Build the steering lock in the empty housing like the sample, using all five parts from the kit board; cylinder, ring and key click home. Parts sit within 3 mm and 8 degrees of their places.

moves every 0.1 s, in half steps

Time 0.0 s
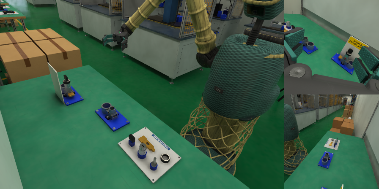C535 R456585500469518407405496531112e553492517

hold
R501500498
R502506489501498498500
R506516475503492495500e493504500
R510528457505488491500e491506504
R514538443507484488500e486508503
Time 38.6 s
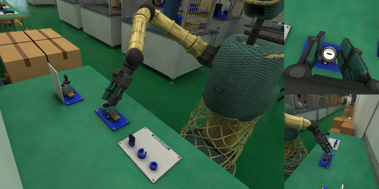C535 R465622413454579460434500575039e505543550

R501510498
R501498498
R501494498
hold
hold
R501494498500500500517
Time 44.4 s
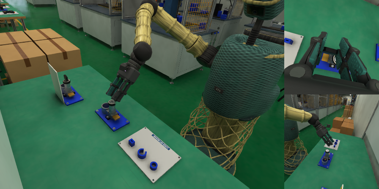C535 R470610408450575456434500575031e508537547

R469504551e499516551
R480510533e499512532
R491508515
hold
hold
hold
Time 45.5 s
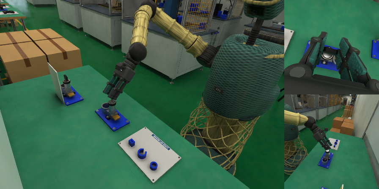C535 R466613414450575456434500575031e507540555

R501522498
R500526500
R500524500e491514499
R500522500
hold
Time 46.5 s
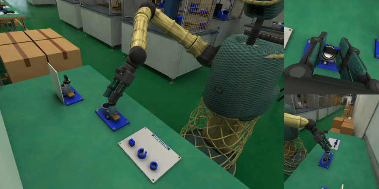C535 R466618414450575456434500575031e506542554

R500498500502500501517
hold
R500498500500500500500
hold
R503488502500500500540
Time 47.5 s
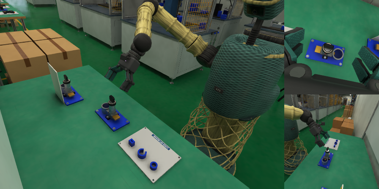C535 R471601419450575456434500575112e511537561

R524432519e521478527
R518450513e516486519
R511468509
hold
hold
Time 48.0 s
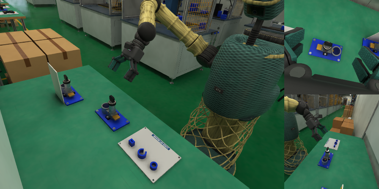C535 R475592422450575456434500575112e515534566

hold
hold
hold
hold
hold
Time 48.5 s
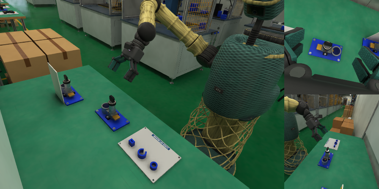C535 R475592422450575456434500575112e515533566

hold
hold
hold
hold
hold
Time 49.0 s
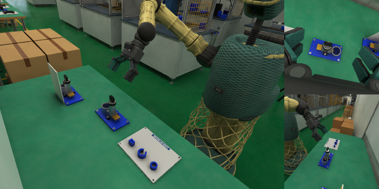C535 R475592422450575456434500575112e515533566

done
